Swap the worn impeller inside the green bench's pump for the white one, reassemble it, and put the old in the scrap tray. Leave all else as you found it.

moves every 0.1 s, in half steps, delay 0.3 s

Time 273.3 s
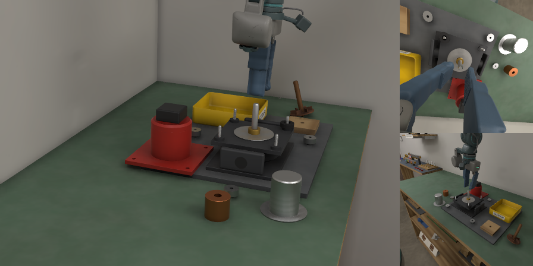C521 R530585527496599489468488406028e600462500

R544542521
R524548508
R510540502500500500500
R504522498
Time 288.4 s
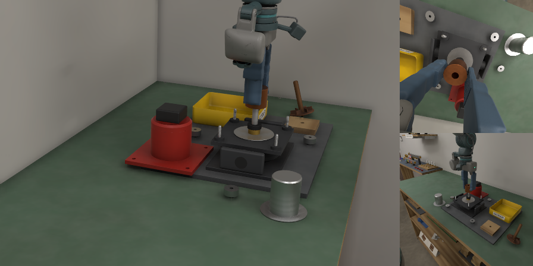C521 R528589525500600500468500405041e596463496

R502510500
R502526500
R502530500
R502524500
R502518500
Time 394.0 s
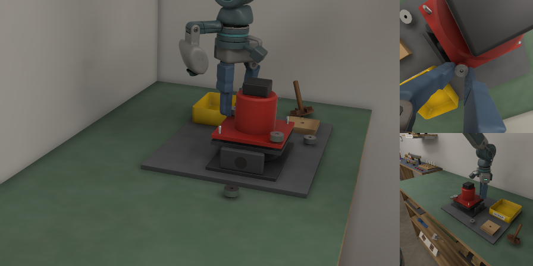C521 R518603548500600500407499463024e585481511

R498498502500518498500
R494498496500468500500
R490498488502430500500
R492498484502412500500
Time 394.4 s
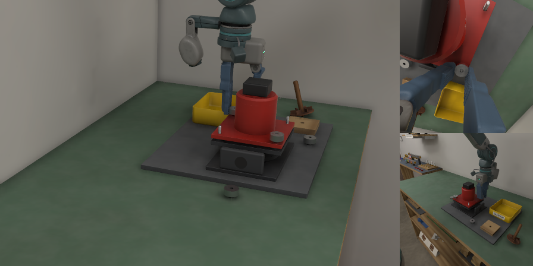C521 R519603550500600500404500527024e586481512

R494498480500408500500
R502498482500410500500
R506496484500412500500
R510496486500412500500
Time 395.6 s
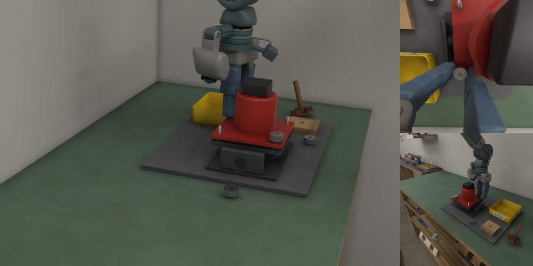C521 R519603545500600500437500422025e586479509

R504498510500598500510
R502498506500562500509
R498498502502516500500
R498496496502460500500
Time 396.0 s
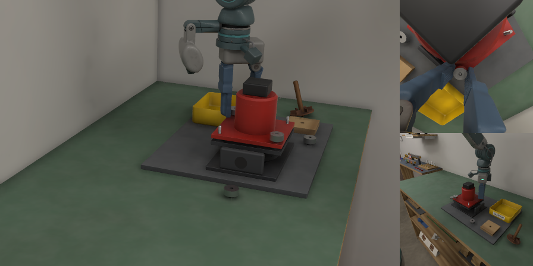C521 R518603547500600500401500487025e585480510

R500496490500416500500
R502496486500398500500
R504498486500394500500
R508498486500394500500
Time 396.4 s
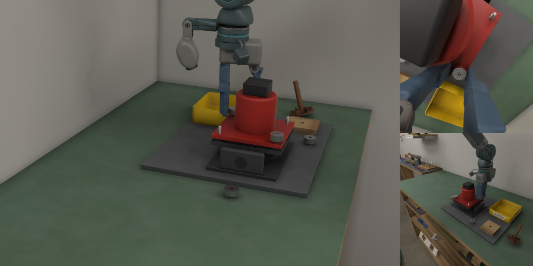C521 R518603548500600500400500503034e585481510

R512498490500402500466
R510496496500438500500
R506498502500484500500
R500498506500540500500
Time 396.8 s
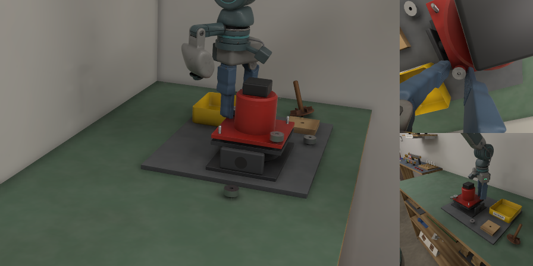C521 R518603545500600500426500432034e585480509

R498498508500584500500
R498498510500604500500
R500498512500606500500
R502498512500604500500
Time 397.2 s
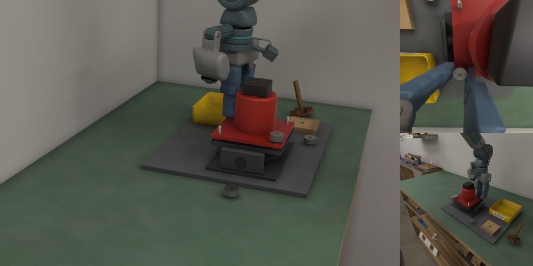C521 R519603545500600500438500422025e586479509

R504498510500598500510
R502498508500562500509
R500498502500516498500
R498496496500460500500
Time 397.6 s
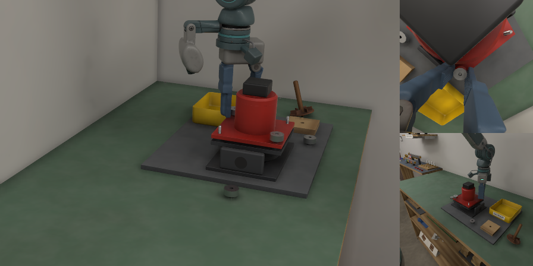C521 R518603547500600500401499487025e585480510

R498496488500418500500
R504496486502398500500
R506498486500394502500
R508498488500394502500
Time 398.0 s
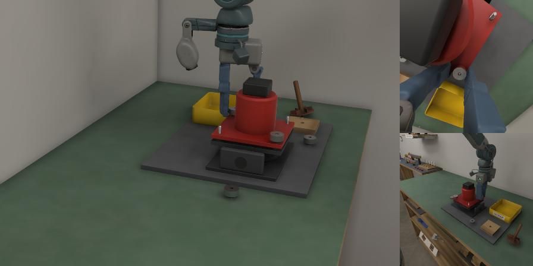C521 R518603548500600500400500502034e585481511

R510498490500402500466
R508496496500438500500
R508498502500484500500
R504498506500540500500
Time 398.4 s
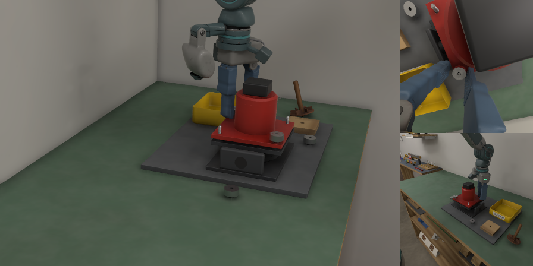C521 R519603545500600500426500432034e585480509

R498498508500584500500
R498498510500604498500
R500498510500606498500
R502498510500606500500
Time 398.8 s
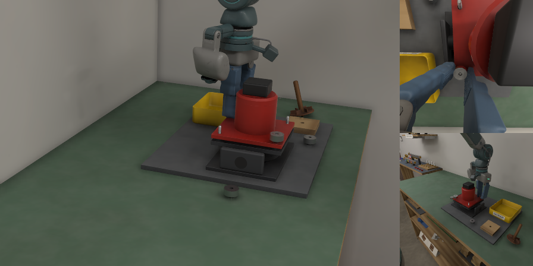C521 R519603545499600500438500422025e586479509

R504498510502602500500
R506498508500566500500
R506498504500526500500
R504498500
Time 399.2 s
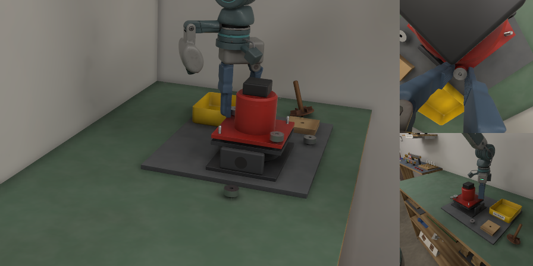C521 R518603547500600500401500486026e585480510

hold
R502498500500498498510
R500498500500498498509
R498498500500492498500
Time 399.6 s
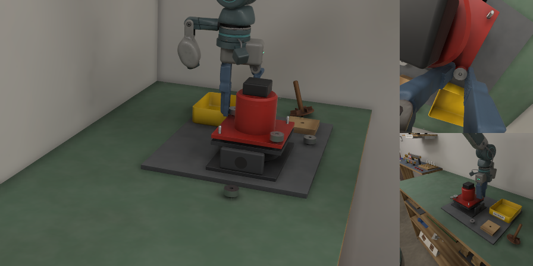C521 R518603548499600500401499516025e586480511

R498496494500456500500
R500496488500416500500
R504496486502398500500
R504498486500396502500
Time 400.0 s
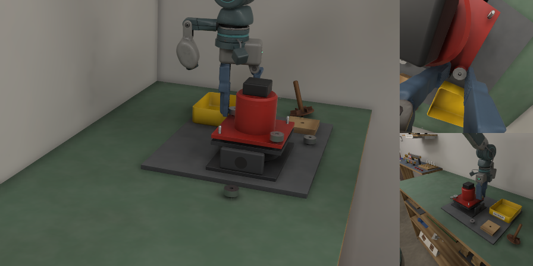C521 R518603548500600500400500510034e585481511

R508498486500396500500
R510498490500402500466
R508496496500438500500
R508498504500484500500
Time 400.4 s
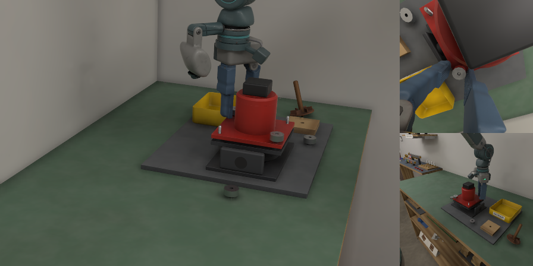C521 R518603545500600500420500440034e585480509

R502496506500540500500
R498496508500584500500
R498496512500606500500
R500496512500608500500
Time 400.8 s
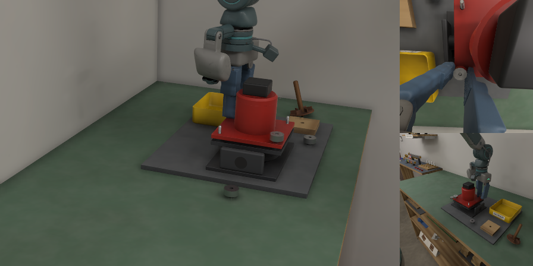C521 R520603545500600500444500417025e586479509

R502496512500606500500
R502496512500600500513
R506498506500564498500
R506498502502526498500
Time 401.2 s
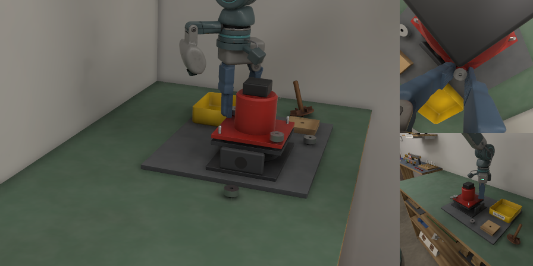C521 R518603547500600500403499477025e585480510

hold
R504498500500500500500
R500498500
R498496502
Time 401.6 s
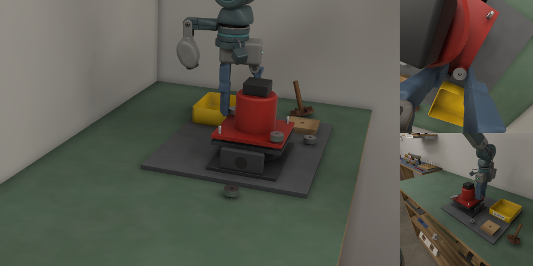C521 R518603548500600500401500515037e585481510

R496496502
hold
R502498498
hold
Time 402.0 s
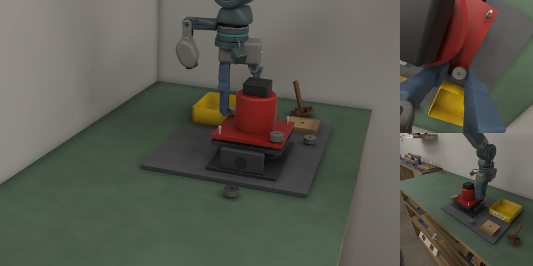C521 R518603548500600500401500515037e585481511

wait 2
R502480500
R502462500
R502438498
R504422498
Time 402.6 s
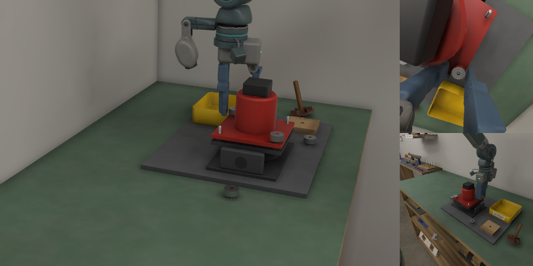C521 R518603548500600500401500515037e585481511

R504406500
R504400500500498500500
R510408500500488500500
R518426500500474500500
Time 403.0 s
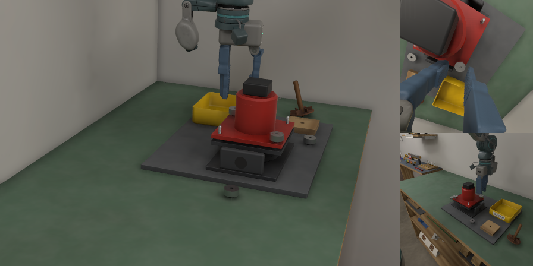C521 R517592548500600500401500515037e589476509

R532466500500454500500
R540506501500438500500
R544530503500432500500
R546534503500432500500
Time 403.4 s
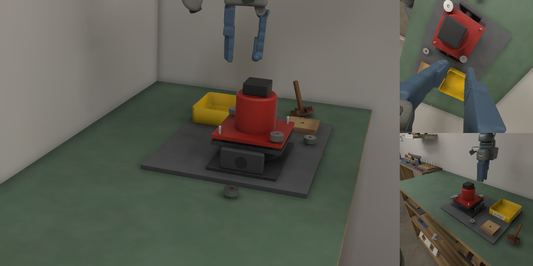C521 R519573548500600500400500506037e595468505

R546536501500432498500
R546536499500430498500
R544536501500430500500
R546536501500432500500
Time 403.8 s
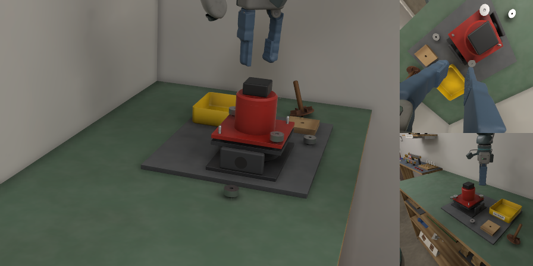C521 R528577549499600500409499459037e599465506

R546536501500432500500
R546536501500430500500
R544536501500430500500
R544536501500430500500
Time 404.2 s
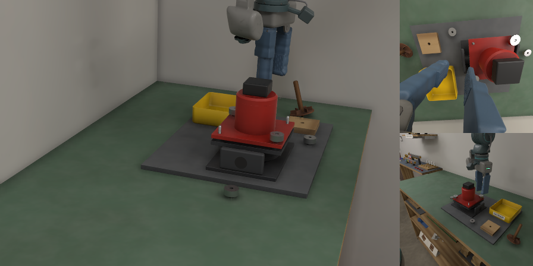C521 R537586549500600500441500419037e602463507

R546536501500432500500
R546534501502432500500
R546534499502430500500
R546536499500430500500
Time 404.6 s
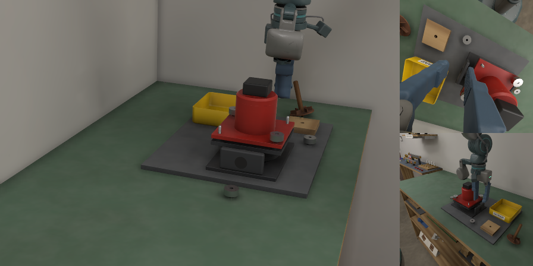C521 R547594549500600500489500401037e603463509

R546536499500432500500
R546536501500432500500
R542532501500436498500
R536528501500444498500
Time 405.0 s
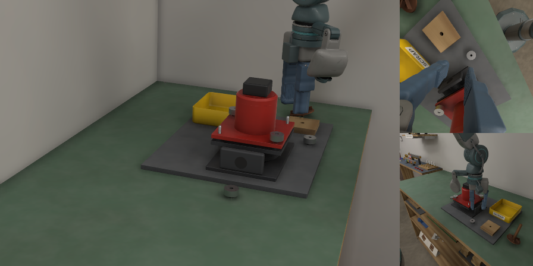C521 R556602549499600500539500408037e605464512

R528520498502458500500
R520512498502474500500
R510504498500488500500
R502500498500496500500
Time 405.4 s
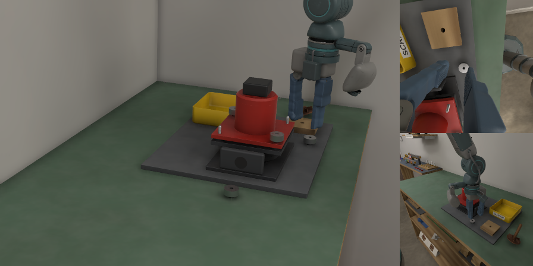C521 R565609549500600499577500436037e605465515

hold
hold
hold
hold
